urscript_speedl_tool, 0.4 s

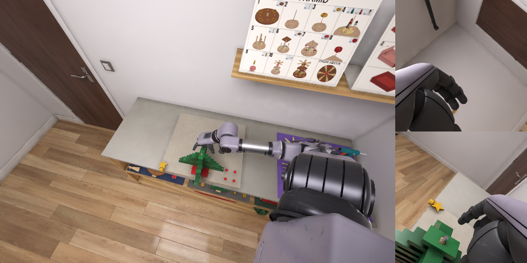R 32 786 379, -2 100 -4, -96 -1 27, 65, tips 15 -9 124, 25 99 126, 5 43 75, -11 40 66, -27 38 60. L -423 549 -168, -64 72 27, 57 67 -47, 42, tips 15 -18 124, 23 -76 125, 5 -75 125, -13 -76 122, -34 -76 109. Base. Head -60 58. Camera 1045, 0 84 54, 100 0 0

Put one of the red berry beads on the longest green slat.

speedl(in_tool([-0.113, -0.091, -0.012, -0.02, -0.02, 0.67]), a=5) # right
rq_move(144) # right
set_thumb([0.001, 0.035, 0.001]) # right
set_index([-0.003, -0.033, 0.001]) # right
set_middle([0.000, 0.000, 0.000]) # right
set_ring([0.000, 0.000, 0.000]) # right
set_little([0.000, 0.000, 0.000]) # right
speedl(in_tool([0.000, 0.000, 0.000, 0.00, 0.00, 0.00]), a=5) # left
rq_move(143) # left
set_thumb([0.000, 0.000, 0.000]) # left
set_index([0.000, 0.000, 0.000]) # left
set_middle([0.000, 0.000, 0.000]) # left
set_ring([0.000, 0.000, 0.000]) # left
set_little([0.000, 0.000, 0.000]) # left
set_base([0.000, 0.000, 0.000])
set_head([0.00, 0.00])
